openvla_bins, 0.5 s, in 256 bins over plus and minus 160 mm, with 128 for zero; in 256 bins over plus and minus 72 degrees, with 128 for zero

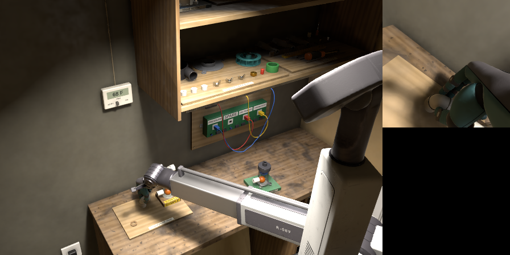R -205 303 1617, 0 85 53, -47 -46 75, 21, tips 15 29 122, 23 64 123, 6 66 123, -8 29 70, -16 30 61. Base. Camera 1160, 0 -85 -53

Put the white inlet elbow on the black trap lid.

136 102 94 128 128 128 15 128 129 128 128 128 128 128 128 128 128 128 125 128 129 126 128 128 128
